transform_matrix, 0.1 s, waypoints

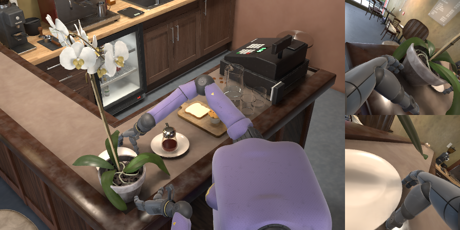R 559 -446 24, 8 9 -99, 83 -55 1, 83, tips 17 -11 104, 26 92 107, 7 92 107. L 442 -97 79, 15 -93 -33, -92 -26 29, 83, tips 17 11 104, 26 -92 107, 7 -92 107. Camera 334 962 1237, 1 -81 -59, -100 1 -2
right matrix: 0.546 0.834 0.077 0.559 0.829 -0.552 0.095 -0.446 0.122 0.012 -0.993 0.024; gripper: 0.083; thumb: 0.017 -0.011 0.104; index: 0.026 0.092 0.107; middle: 0.007 0.092 0.107
left matrix: 0.357 -0.921 0.153 0.442 -0.260 -0.255 -0.931 -0.097 0.897 0.293 -0.330 0.079; gripper: 0.083; thumb: 0.017 0.011 0.104; index: 0.026 -0.092 0.107; middle: 0.007 -0.092 0.107

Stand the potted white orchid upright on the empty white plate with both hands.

right matrix: 0.537 0.840 0.078 0.541 0.835 -0.542 0.095 -0.448 0.123 0.014 -0.992 0.044; thumb: 0.018 -0.010 0.105; index: 0.026 0.091 0.107
left matrix: 0.354 -0.924 0.142 0.442 -0.265 -0.244 -0.933 -0.097 0.897 0.293 -0.332 0.080; gripper: 0.082; index: 0.026 -0.092 0.106
